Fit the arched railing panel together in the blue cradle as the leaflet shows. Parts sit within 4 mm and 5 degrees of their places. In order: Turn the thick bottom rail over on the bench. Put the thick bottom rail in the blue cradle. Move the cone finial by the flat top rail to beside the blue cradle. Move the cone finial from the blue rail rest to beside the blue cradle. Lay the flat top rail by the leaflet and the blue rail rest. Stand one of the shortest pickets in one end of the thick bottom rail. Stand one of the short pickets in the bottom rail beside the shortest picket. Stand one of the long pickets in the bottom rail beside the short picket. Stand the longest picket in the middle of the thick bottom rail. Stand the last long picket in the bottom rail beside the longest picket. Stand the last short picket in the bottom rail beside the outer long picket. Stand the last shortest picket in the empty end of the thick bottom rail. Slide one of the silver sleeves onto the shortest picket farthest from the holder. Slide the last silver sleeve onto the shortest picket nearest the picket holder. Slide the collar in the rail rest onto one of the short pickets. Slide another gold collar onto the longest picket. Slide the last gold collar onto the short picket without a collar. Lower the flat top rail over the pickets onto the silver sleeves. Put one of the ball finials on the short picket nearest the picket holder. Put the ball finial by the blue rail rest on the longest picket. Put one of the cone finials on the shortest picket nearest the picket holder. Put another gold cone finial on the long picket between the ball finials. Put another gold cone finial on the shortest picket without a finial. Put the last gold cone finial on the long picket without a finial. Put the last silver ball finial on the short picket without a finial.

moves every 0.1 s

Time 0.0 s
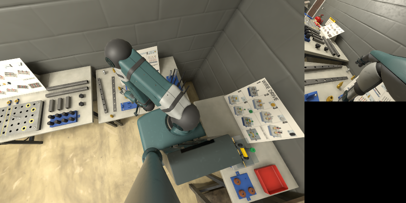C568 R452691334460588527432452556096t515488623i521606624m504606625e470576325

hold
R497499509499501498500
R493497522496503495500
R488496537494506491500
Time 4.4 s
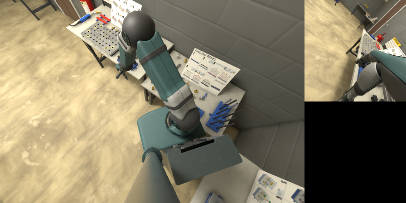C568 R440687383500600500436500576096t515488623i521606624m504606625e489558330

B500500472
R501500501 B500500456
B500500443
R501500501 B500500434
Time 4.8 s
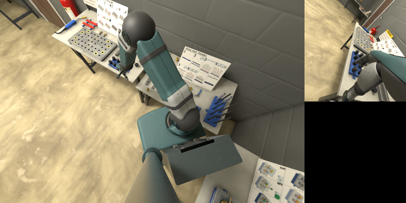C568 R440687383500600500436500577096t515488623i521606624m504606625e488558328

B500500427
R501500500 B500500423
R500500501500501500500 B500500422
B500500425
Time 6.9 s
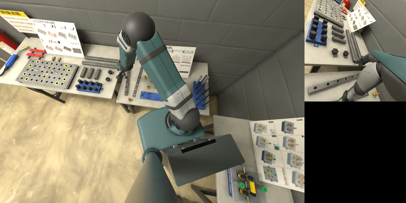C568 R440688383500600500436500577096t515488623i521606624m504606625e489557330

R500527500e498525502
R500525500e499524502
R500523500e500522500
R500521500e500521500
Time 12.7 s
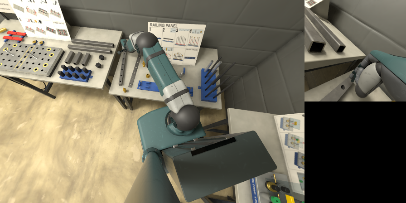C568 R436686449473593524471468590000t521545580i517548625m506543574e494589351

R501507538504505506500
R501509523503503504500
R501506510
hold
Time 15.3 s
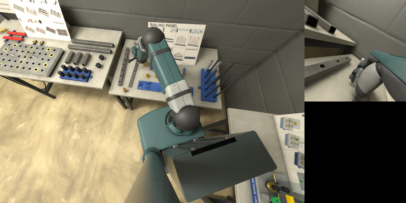C568 R457695438471590531481463591000t521544580i518546624m506543574e500585352

R505499495
R502498498
R500494500
R500490500
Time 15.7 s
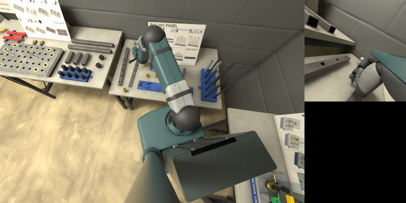C568 R458694436471591531481463591000t521544580i518547624m506543574e501583352

R500485500
R500484500
R500490500
hold
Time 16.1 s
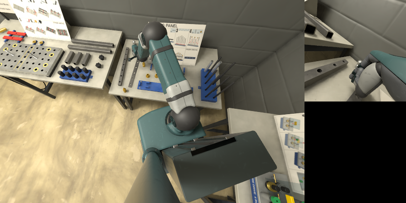C568 R458688436471591531481463591000t521544580i518547624m506543574e501578351

R500500500
hold
R499499502
R493499512501499499500
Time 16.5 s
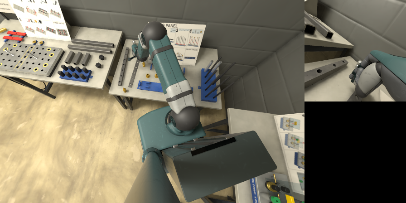C568 R457688437471591531481463591000t521544580i518547624m506543574e501578351

R486498524502498498500
R479497536503497497500
R475495544503496496500
R473496549504496495500
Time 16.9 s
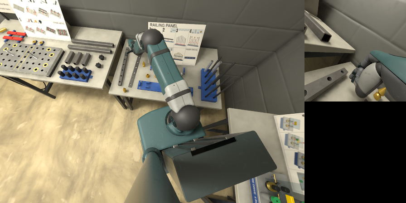C568 R450687450474591532476461589000t521544580i518547624m506543574e499587353

R474499548505496496500
R479508539504497497500
R485516528503498498500
R493522515
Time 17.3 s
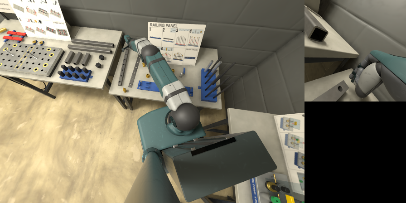C568 R441690466477591535470459586000t521544580i518547624m506543574e497609355

R498524505
R500521497501500500500
R501515493
R507508487500500499500
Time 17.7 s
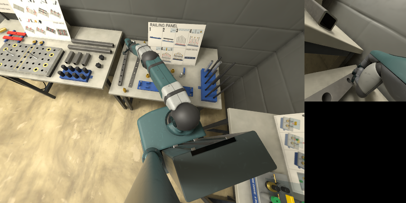C568 R440698465477590536469458585000t521545580i518547624m506543574e497618355

R513504481498500499500
R517504478497501499500t500499501
R518503476496501499500i500495499
R518502474496501498500
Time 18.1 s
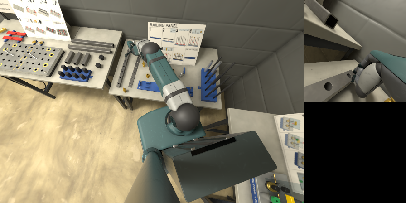C568 R447698457478592533470461587000t521544580i516556627m506543574e498605355

R517502474496501498500i501491497
R515502474496501498500i502488497
R514502473496500498500i502487496
R514502473496500498500i502487496
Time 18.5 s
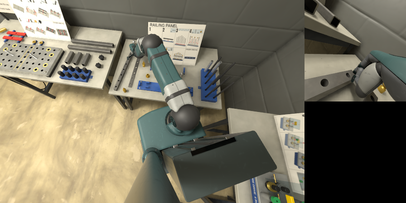C568 R452698449480593530470465589000t521544581i516554626m506543574e499594354

R513501474496500499500i502489497
R510494481497500499500i502491497
R506485489498500499500i501491497
R503475496
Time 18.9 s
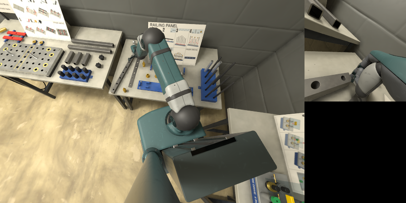C568 R457696442482595527470469590000t521544581i518546624m506543574e500586353

R501473499
R500481500i500499500
Ri499503501
Ri499503501
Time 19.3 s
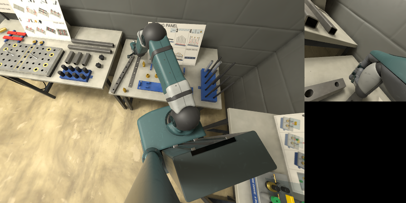C568 R457688441482595526470469590000t521544581i518544623m506543574e501580351

R500500500
Ri500502501
Rt500501508i499510503m500500504
Rt498493528i499527505m500502520
Rt496469542i501547503m499522542
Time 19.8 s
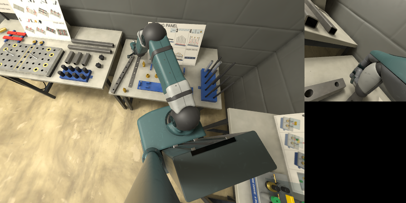C568 R457688441482595526470469590000t521544590i517555627m506543581e501580351

Rt495450535i506548499m500555545
Rt496451516i506530497m501554529
Rt498472502i505517496m502541509
Rt499487497m501519500
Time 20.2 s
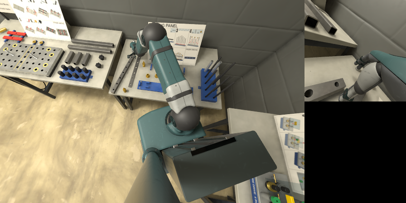C568 R457688441482595526470469590087t516495625i522600626m506594626e501580351

hold
Rt500497499
hold
R500499499t500510501i501495501m500494500
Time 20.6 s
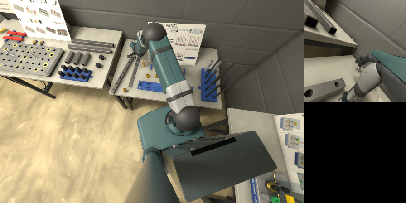C568 R457688441482595526470469590096t515488623i523606624m506606625e501580351

R497498493500497497500t500517502i501488501m500488500
R493497486501494494500t500516501i500487501m500488500
R488495478502490491500t500512500i500489500m500488500
R486495473502488490500t500511500i500489500m500488500
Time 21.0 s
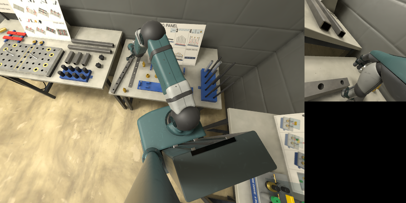C568 R454687435488596527458471586069t515507624i524590626m506591625e500577349

R485494471502487489500t500506500i500489500m500488500
R485495470502486488500t500506500i500489500m500489500
R484495469502486488500t500504500i500496500m500495500
R484496469502486489500i500496500m500496500
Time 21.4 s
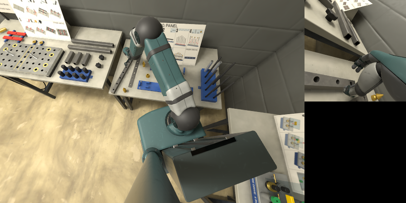C568 R448685423498596529438476575051t515514625i524580626m506580626e496570344

R485498468502486489500t500499500i500499500m500499500
R487500468501486489500t500504499i500496499m500496499
R487500468501486489500t500502500i500499500m500499500
R487500468501486489500t500505500i500497500m500497500
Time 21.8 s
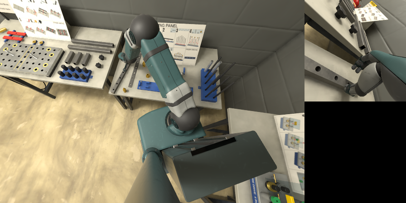C568 R444684410507595532421486560046t515516624i524577625m506577625e493565338

R487500468502485490500t499500500i500501500m500501500
R487501467502485490500t500499500
R488502469502486490500
R489503472501487491500t500499500
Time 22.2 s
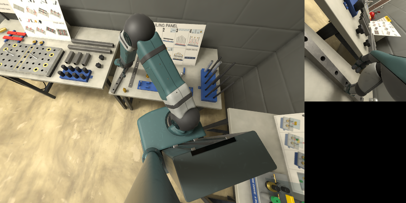C568 R439685397513592537409496542046t515516624i524577625m506578625e489562333

R492506480501490494500
R495508488501494497500
R498507494
hold
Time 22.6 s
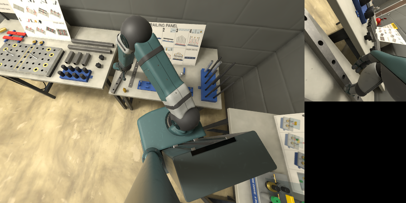C568 R438687393514591539406500535047t515516624i524578625m506578625e487562332

hold
hold
R499511499
R499523499500499499500t500506500i500498500m500498500
R500528500t500503500m500497500
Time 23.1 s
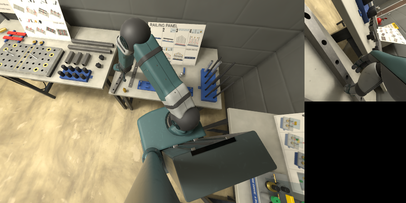C568 R437692393515591539406500535046t515517624i524577625m506578625e485565333

R500524500500500500500t500507499i500497500
R500515499t500499500i500500501m501500500
Ri500499500m501500500
hold
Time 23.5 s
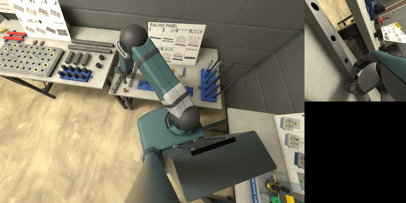C568 R437698393514591539406500535039t515520624i523574625m507575625e484570335

Ri501501500
Rt500505500i501496500m499495500
Rt500505500
Rm500495500
Rt500504500i500496500m500496500
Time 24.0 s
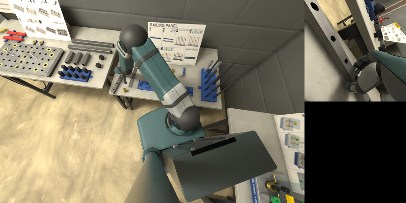C568 R437698393514591539406499535033t515523624i524572625m506571625e484570335

R502502500t500504500i500496500m500496500
Rt500504500i500496500m500496500
Rt500504500i500495500m500496500
Rt500499500i500495500m500496500
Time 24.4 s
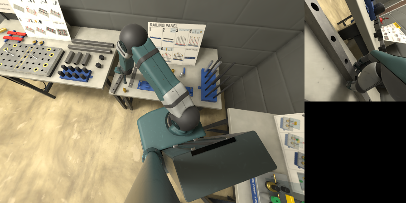C568 R437698393514591539406499535026t515526624i523570625m506566625e483570335

Ri500495500m500495500
Ri501494500m500495500
Ri501494500m500501500
Ri500494500
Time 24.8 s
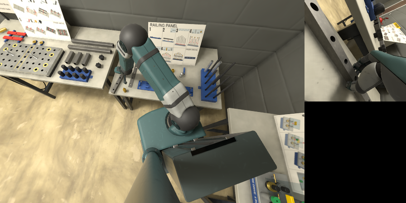C568 R437698393514591540406499535024t515525624i524565626m507563626e484570335

Ri500493500
Ri500495500
Rt501512497i499493497m500494498
Rt502524493i498488495m499488496
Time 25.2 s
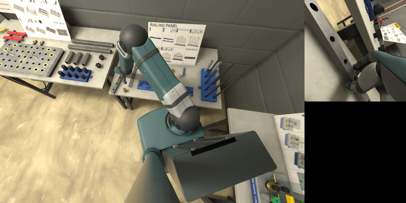C568 R437698393514591540406499535022t515526624i524562626m506564625e484570335

Rt503532488i497483493m499485494
hold
Ri498482493m499486493
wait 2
R502500500
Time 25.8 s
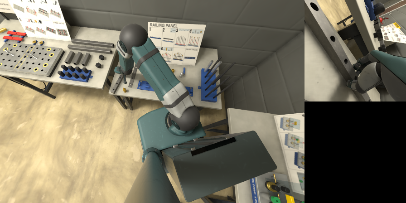C568 R437698393514591540406499535019t515528624i524562625m505562624e484570335

R502498500
R502494500
R502490500
R501484501
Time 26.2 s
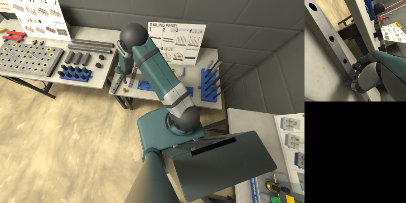C568 R438697392515591539406500535019t516528624i525562626m505562624e484569334

R500477501
R499472500t502531488i496484494m500486494
R500465498
R500465499
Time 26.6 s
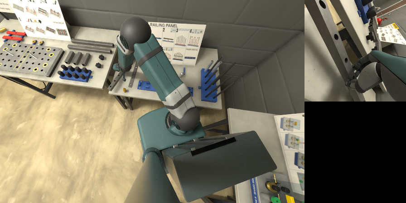C568 R437687392514591539406500535018t519528624i525562626m506560625e487563331

R500468500
R501476499t501528489i496478492m500489496
R501489500t501513495i498488496m500495499
R501494500t498489506i500501502m501505505
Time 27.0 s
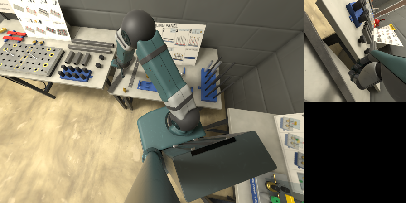C568 R437679393514591539406500535000t517547619i524553624m506549621e490556328

R501494500t498491506i499500502m500503505
R501495500t498494504i499498501
Rt499501501i500496500m500498501
Rt499504500
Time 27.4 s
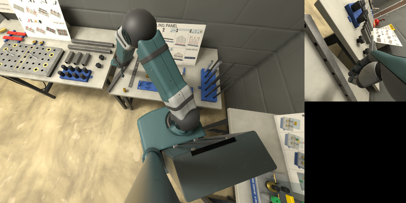C568 R437677393515591539406500535000t515540624i524551625m506551625e490555327

R500500500t501510497i499495498m500495498
Rt501512495m500495497
Rt501500498i501506500m500505499
Rt500482501i501515501m500515500
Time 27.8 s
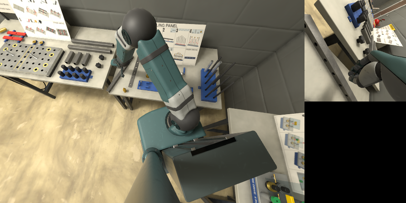C568 R437677393515591539406500535000t516542623i524553625m507552624e490555327

Rt500474502i501525501m501525502
Rt499476501i500520500m500518501
Ri499514499m500514500
hold
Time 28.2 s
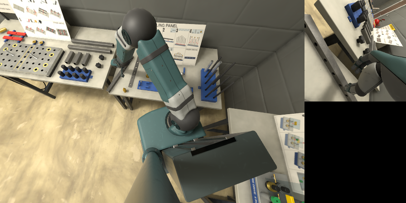C568 R437677393515591539406500535044t515517624i524576625m507575625e490555327

Rt500498500
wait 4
Rt501501500i500501501
Rt520508500i501512500m500507502
Rt545531491i502533494m500524504
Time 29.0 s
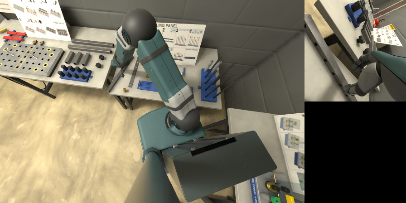C568 R437677393515591539406500535048t519517625i524581626m507579625e490555327

Rt552553475i502552481m499555492
Rt532567459i501547477m498559482
Rt496564456m498543480
Rt485540471i500511491
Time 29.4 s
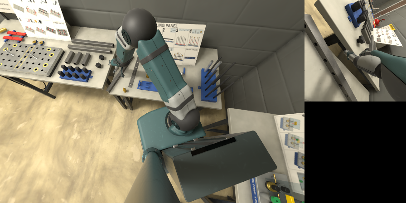C568 R437677393515591539406500535038t572585587i526636605m505642613e490555327

Rt489516488i500506494m499510491
Rt497498503i496489510m499493505
Rt496482512i491457525m499446518
Rt486468513i492425526m500405496
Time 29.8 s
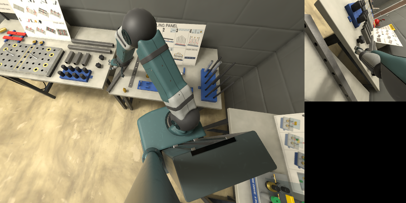C568 R437677393515591539406500535017t558597581i522626613m504633618e490555327

Rt474458505i495426512m502411463
Rt469459494i500447499m503450454
Ri501476496
Rt488486497i501490497
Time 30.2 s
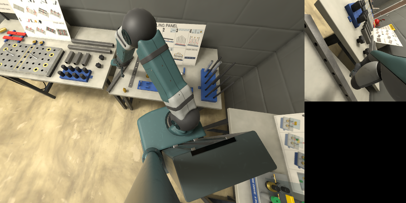C568 R437677393515591539406500535000t527550583i517552626m506544581e490555327

Rt495495498i500497499m500499494
R499500501499501501500t498498498i500498500m500500495
R497500502497504502500
R494500503495507504500
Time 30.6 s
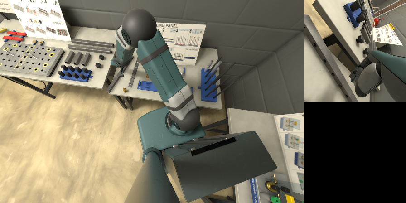C568 R436677393514592537407500537000t522545581i517548625m506544575e490555328

R491501505493510506500
R488502506491512507500
R487502507490513507500
R488503506490513507500
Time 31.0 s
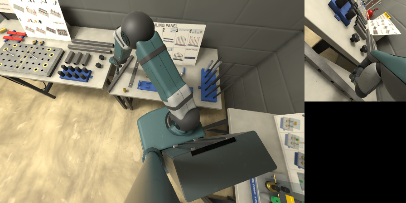C568 R432678395511597524414497551000t521544580i518547624m506544575e489558329

R490506505490513507500
R491510505491514507500
R493516506491514507500
R495520505491514506500
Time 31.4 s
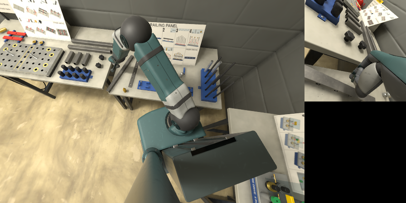C568 R428682396505600509426497567000t521544580i518547624m506544575e487563332

R496523505492512505500
R497523504494510505500
R498523502497506503500
R499522500499503502500
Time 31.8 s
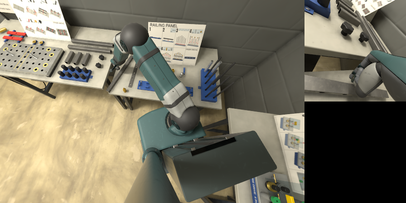C568 R426692397499600499437500577000t521544580i518547624m506544575e484571336

R500520500
R500517500500500500500
R501510500
hold
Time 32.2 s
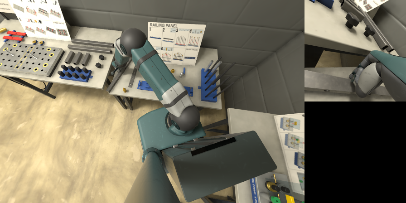C568 R426699397499600499437500578000t521544580i518547624m506544575e482576337

R500500500
hold
R501500500
R504499498
R507498497500501500500
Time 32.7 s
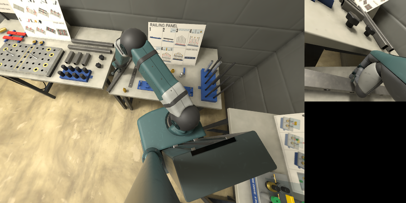C568 R427699397499600499437500578000t521544580i518547624m506544575e483575337

R508496496
R508495497
R508494497
R508493496500501500500
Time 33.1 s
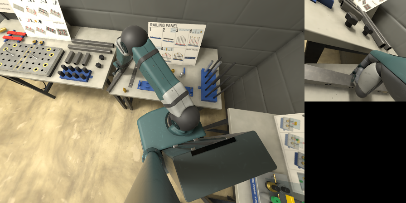C568 R430697396499600499438500578000t521544580i517551625m506544575e484573337

R509492496
R509493495i500496499
R510494495i500494498
R510495495499501500500
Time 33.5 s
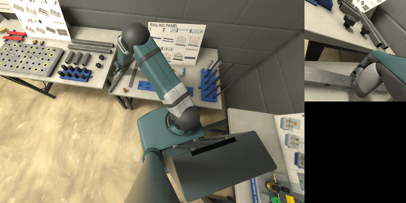C568 R433695394498600500438499579000t521544580i516553626m506544575e486569336

R511497495i501493498
R512499495
R512502495500501499500i501493498
R511502495i501491497
